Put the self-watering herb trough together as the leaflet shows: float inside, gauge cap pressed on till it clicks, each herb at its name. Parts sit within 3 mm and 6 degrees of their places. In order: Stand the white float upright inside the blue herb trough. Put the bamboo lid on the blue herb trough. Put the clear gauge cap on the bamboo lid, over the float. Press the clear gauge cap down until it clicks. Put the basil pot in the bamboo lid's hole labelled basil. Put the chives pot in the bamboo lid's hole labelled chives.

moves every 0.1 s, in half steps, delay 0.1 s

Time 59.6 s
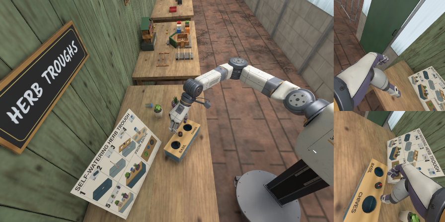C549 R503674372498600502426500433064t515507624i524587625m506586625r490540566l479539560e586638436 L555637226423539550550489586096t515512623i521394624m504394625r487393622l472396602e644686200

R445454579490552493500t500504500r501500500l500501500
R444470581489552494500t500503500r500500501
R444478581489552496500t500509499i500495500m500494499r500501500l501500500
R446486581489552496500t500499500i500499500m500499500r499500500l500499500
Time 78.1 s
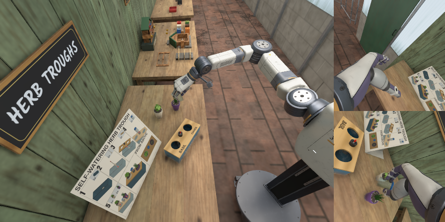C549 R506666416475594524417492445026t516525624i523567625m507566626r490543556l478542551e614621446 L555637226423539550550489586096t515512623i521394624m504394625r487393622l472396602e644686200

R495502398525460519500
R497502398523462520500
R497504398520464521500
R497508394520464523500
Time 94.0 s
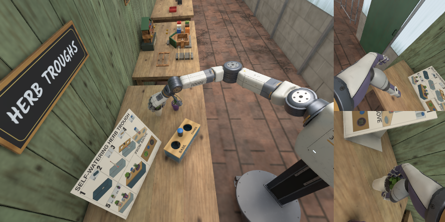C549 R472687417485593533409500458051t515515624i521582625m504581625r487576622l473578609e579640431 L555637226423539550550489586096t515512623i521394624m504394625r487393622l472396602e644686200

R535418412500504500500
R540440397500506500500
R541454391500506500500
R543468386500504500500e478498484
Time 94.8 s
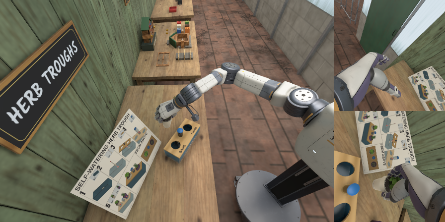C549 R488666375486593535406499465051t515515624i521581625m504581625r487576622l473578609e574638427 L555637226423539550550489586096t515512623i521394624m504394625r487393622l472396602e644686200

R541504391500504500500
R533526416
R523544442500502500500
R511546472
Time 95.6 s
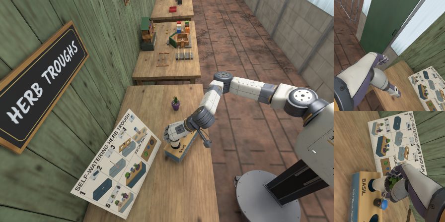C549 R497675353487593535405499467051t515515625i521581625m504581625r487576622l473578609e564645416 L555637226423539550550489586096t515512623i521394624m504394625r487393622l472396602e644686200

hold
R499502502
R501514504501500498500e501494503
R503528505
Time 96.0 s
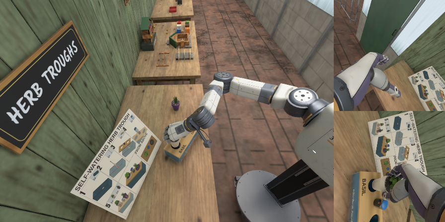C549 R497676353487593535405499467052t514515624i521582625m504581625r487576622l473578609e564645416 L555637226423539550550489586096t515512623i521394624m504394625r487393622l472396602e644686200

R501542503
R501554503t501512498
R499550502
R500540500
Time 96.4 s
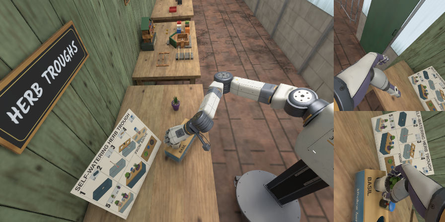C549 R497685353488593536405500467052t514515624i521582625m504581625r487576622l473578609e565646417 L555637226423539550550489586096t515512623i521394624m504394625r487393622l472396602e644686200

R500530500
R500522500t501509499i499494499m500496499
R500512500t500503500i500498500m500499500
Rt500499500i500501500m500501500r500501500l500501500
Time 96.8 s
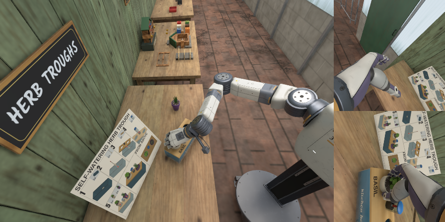C549 R497690353488593535405500467052t515514624i521581625m504581625r487576622l473578609e566648418 L555637226423539550550489586096t515512623i521394624m504394625r487393622l472396602e644686200

Rt500497500i500504500m500504500r500504500l500504500
Rt500496500i500506500m500506500r500506500l500506500
Rt500488500i500513500m500510500r500515500l500512499
Rt500490500i501513500m500507500
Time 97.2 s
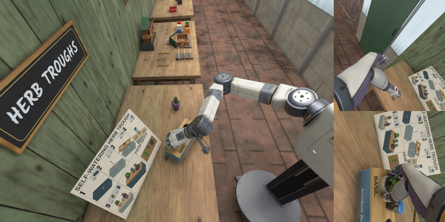C549 R497691353487593535405500467060t514511624i520585625m504586625r487581622l472583609e566648418 L555637226423539550550489586096t515512623i521394624m504394625r487393622l472396602e644686200

Ri501511499
Rt501499500i501506499
hold
Ri501500500
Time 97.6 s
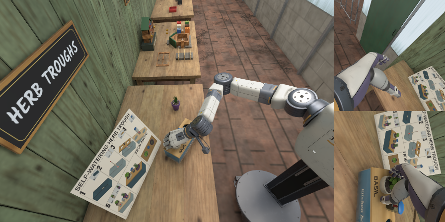C549 R497691353488593535405500467078t515502624i522598625m504592625r487592622l472591608e566648418 L555637226423539550550489586096t515512623i521394624m504394625r487393622l472396602e644686200

Ri500498500
Ri500497501
Ri500497501
Ri500496501
R500498500i500496501
R500480500i500496500
R500454500t500498500i500498500m500501500r500502500l500501500
R499422502500498500500i500499500
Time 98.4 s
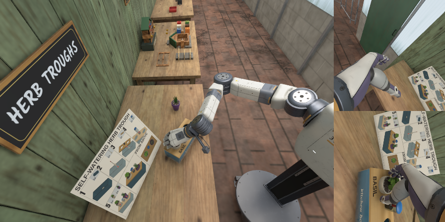C549 R497688353488593535405500467075t515502624i521593626m504592625r487592622l472591608e566648418 L555637226423539550550489586096t515512623i521394624m504394625r487393622l472396602e644686200

R501404509500494500500
R503408535498490499500l500501500
R503426568499488497500l500502499
R504454604499484497500l500502499
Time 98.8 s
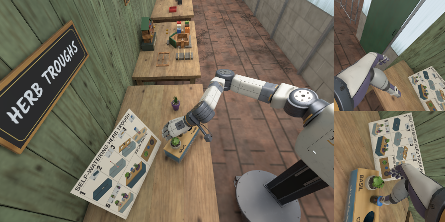C549 R497670358486593534407500463077t515501624i521592626m504592625r487594622l472593608e566643419 L555637226423539550550489586096t515512623i521394624m504394625r487393622l472396602e644686200

R506474624498482499500
R509488635498480499500
R508494637498478499500
R507496635498478499500
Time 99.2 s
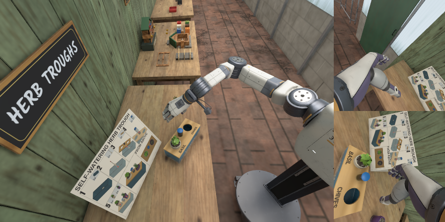C549 R499665383483593531413501450077t515501624i521592626m504593625r487594622l473591609e584635435 L555637226423539550550489586096t515512623i521394624m504394625r487393622l472396602e644686200

R508498633498478499500
R507500635498480499500
R507500635500480500500e559480519
R506510630500482500500e538494512
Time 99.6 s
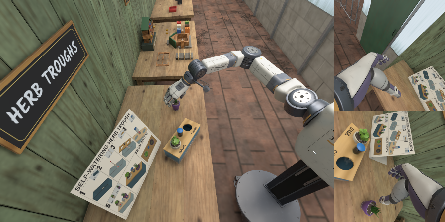C549 R500665411479594527422500438077t515501624i521592626m504593625r487594622l473591609e602627443 L555637226423539550550489586096t515512623i521394624m504394625r487393622l472396602e644686200

R505522615498484499500
R505540590501488498500
R503552556501490498500
R500548525
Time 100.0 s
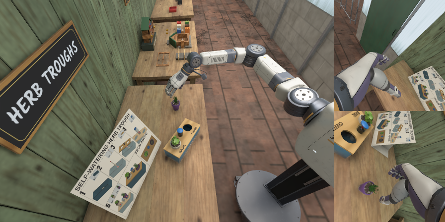C549 R501670433476594524428500430077t515501624i521592626m504593625r487594622l473591609e609626445 L555637226423539550550489586096t515512623i521394624m504394625r487393622l472396602e645686200

R499534508
R500518500502498501500
hold
hold
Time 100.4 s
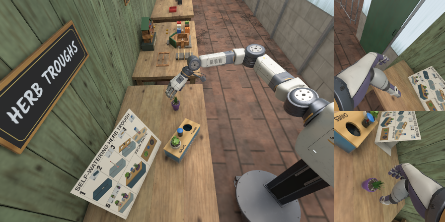C549 R501677435476594524430500428077t515501624i521592626m504593625r487594622l473591609e609626445 L555637226423539550550489586096t515512623i521394624m504394625r487393622l472396602e645686200

hold
R500514500
R500530500
R501546498
R501556498
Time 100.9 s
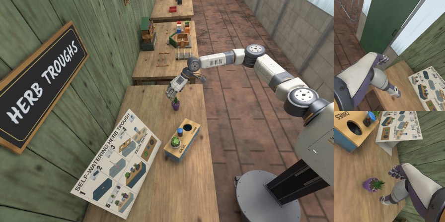C549 R501679435476594524430500428077t515501624i521592626m504593625r487594622l473591609e608626445 L555637226423539550550489586096t515512623i521394624m504394625r487393622l472396602e645686200

R500560500
R500556500
R500548500
R501540498t500507500i500495500m500494500r500495500l500495501
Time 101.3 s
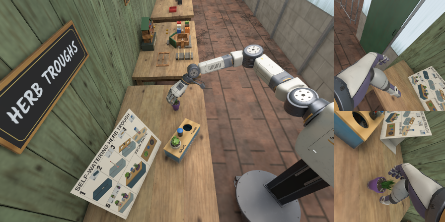C549 R501691435476594524430501428077t515501624i521592626m504593625r487594622l473591609e607627445 L555637226423539550550489586096t515512623i521394624m504394625r487393622l472396602e645686200

R500530500t500513500i500489500m500488500r500489500l500489501
R500522500t500513500m500488500r500489500
Rt500510500i500490500m500493500r500489500l499495499
Rt500503500i500496500m500495500r500495500l499500499
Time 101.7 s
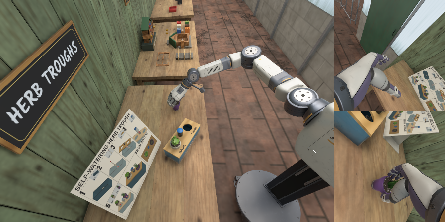C549 R501698435476594524430500429056t515511624i521583626m504582625r487584622l473580610e605628444 L555637226423539550550489586096t515512623i521394624m504394625r487393622l472396602e645686200

Rt500499500i500500499m500499500r500494500l500499499
Rt500505500i500498500m500499500
Rt500511499i500496499m500498499
Rt501514499i499494500
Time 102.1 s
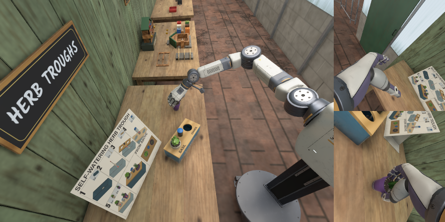C549 R501698434476594524430500428054t515512624i521581625m504581626r487577622l473579609e605628444 L555637226423539550550489586096t515512623i521394624m504394625r487393622l472396602e645686200

R500498500m500496499
R500482500500496500500t501513498i500491499m500494499r500498500l500498500
R501460496500490500500
R506438481500478500500i500491499
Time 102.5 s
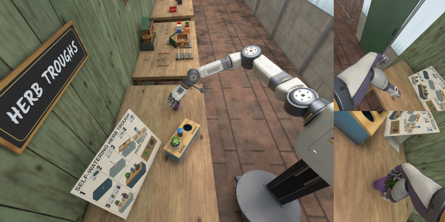C549 R501697435476594524431501428051t516515624i521581626m504581625r487575622l473578609e605628444 L555637226423539550550489586096t515512623i521394624m504394625r487393622l472396602e645686200

R514426464500464500500
R517430449499454502500
R520442439497450501500
R520456433498448499500
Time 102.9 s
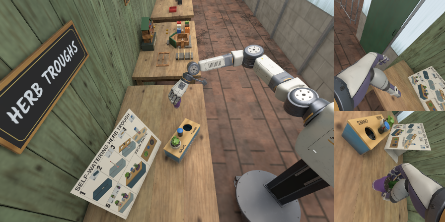C549 R503683428470594518449500414051t515514624i521580625m504580625r487574622l473577609e607627445 L555637226423539550550489586096t515512623i521394624m504394625r487393622l472396602e645686200

R520464433500448500500
R520468433500446500500
R520468433500446500500
R520470433500446500500
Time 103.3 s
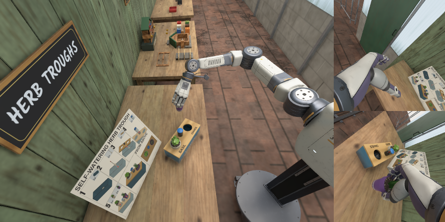C549 R507675414465594506484500401051t515514624i521580625m504580625r487574622l473577609e605629444 L555637226423539550550489586096t515512623i521394624m504394625r487393622l472396602e645686200

R520470433498448499500
R518472430498448499500
R520472426500450500500
R520482425500452500500
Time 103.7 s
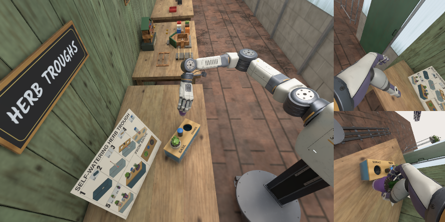C549 R511669399466593492523499403051t515514624i521580625m504580625r487574622l473577609e597630442 L555637226423539550550489586096t515512623i521394624m504394625r487393622l472396602e645686200

R520492426500456500500
R516516444498464499500
R510534461498472499500
R506538483501484498500
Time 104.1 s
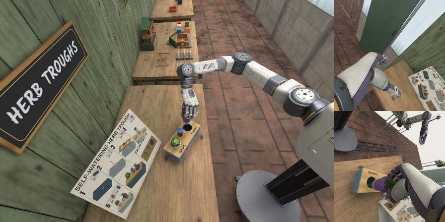C549 R515668384469593481552500414051t515514624i521580625m504580625r487574622l473577609e589632438 L555637226423539550550489586096t515512623i521394624m504394625r487393622l472396602e645686200

R502530494500492500500
R502516501
hold
R500500500
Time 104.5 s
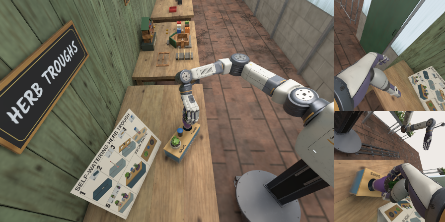C549 R516674382471593479558499419051t515514624i521580625m504580625r487574622l473577609e588633437 L555637226423539550550489586096t515512623i521394624m504394625r487393622l472396602e645686200

hold
hold
hold
R500514500501500498500
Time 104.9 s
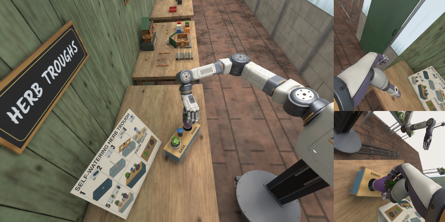C549 R516674382471593479558499419051t515514624i521580625m504580625r487574622l473577609e588633437 L555637226423539550550489586096t515512623i521394624m504394625r487393622l472396602e645686200

R498530499503500499500
R498546499
R500552500
R502550501
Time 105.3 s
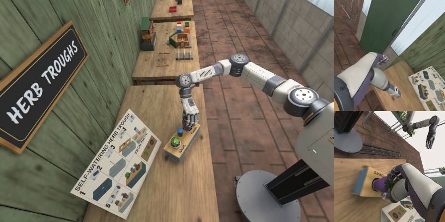C549 R516681382472594480558500419051t515514624i521580625m504580625r487574622l473577609e587633437 L555637226423539550550489586096t515512623i521394624m504394625r487393622l472396602e645686200

R502542501
R500532500t499513498
R500524500t500510499i500494499m500496499
R500512500t500503500i500498500m500499500
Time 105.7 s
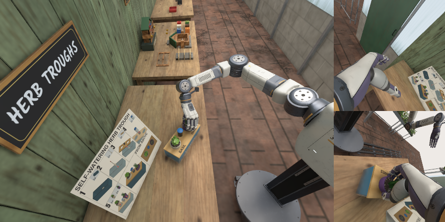C549 R516689382472594480558500419051t515514624i521580625m504580625r487574622l473577609e587634437 L555637226423539550550489586096t515512623i521394624m504394625r487393622l472396602e645686200

Rt501499500i500501500m500501500r500501500l500501500
Rt501497500i500503500m500503500r500504500l500504500
Rt500495500i500505500m500505500r500506500l500506500
Rt500488500i500511500m500511500r500515500l500516499
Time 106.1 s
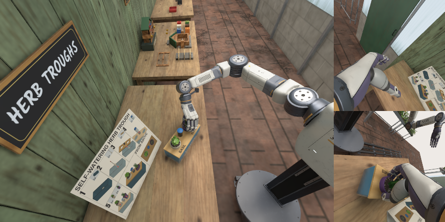C549 R516690382472594480558500419056t516511624i521582625m504583625r487576622l473579609e587635437 L555637226423539550550489586096t515512623i521394624m504394625r487393622l472396602e645686200

Rt500491500i500508500m500508500r500514500l500513499
Rr500511499
Rt500499500
hold
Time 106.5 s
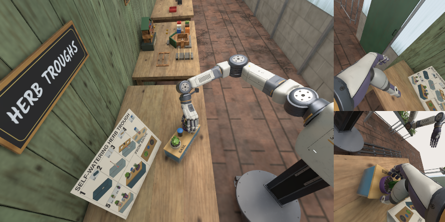C549 R516690382472594480558500419074t515502624i522591625m504591625r487591622l473593608e587635437 L555637226423539550550489586096t515512623i521394624m504394625r487393622l472396602e645686200

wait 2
R500482500
R500460500t500495500i499506500m500506500r500505500l500505498
R500434500t500493500i499507500m500507500r500507500l500506497
R503416499i500506500
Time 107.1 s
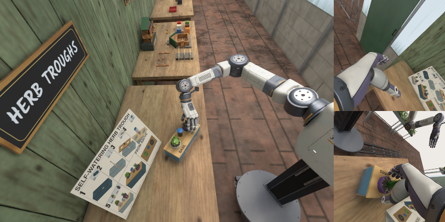C549 R516687382472594480558500419077t515501624i521593625m504593625r487593621l473594607e587634437 L555637226423539550550489586096t515512623i521394624m504394625r487393622l472396602e645686200

R518412497
R538418493
R566428490
R588436487e558488529
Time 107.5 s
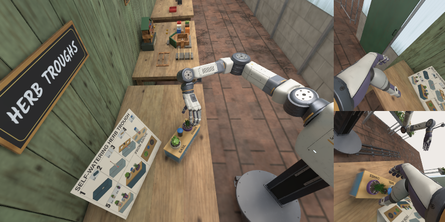C549 R520670381472594480558500419088t515495624i521599625m504598625r487599621l473596606e590632438 L555637226423539550550489586096t515512623i521394624m504394625r487393622l472396602e645686200

R595444485e562494529
R589454485
R573464488
R558472489
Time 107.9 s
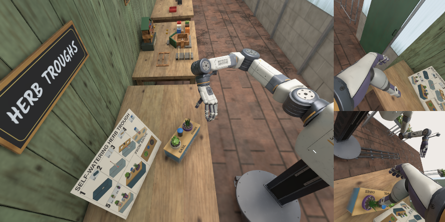C549 R538658378471594480558501419089t515495624i521599625m504598625r487599621l473596606e602630443 L555637226423539550550489586096t515512623i521394624m504394625r487393622l472396602e644686200

R542478493
R527486494
R513494498
hold
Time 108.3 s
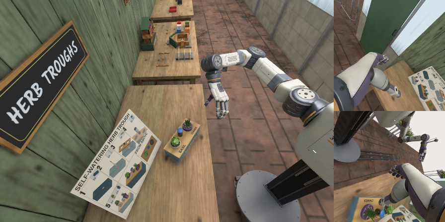C549 R548653377471594480558500419089t515495624i521599625m504598625r487599621l473596606e609629445 L555637226423539550550489586096t515512623i521394624m504394625r487393622l472396602e644686200

hold
hold
hold
hold
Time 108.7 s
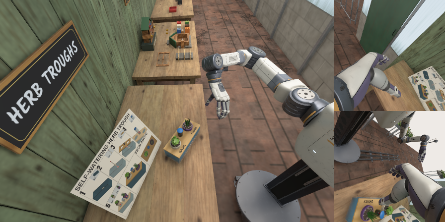C549 R548653377472594480558500419089t515495624i521599625m504598625r487599621l473596606e609629445 L555637226423539550550489586096t515512623i521394624m504394625r487393622l472396602e644686200

hold
hold
hold
hold
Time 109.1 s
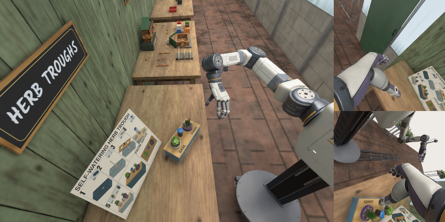C549 R548653377472594480558500419089t515495624i521599625m504598625r487599621l473596606e609629445 L555637226423539550550489586096t515512623i521394624m504394625r487393622l472396602e644686200

hold
hold
hold
hold
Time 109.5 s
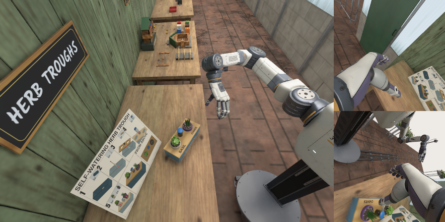C549 R548653377472594480558500419089t515495624i521599625m504598625r487599621l473596606e609629445 L555637226423539550550489586096t515512623i521394624m504394625r487393622l472396602e644686200

done
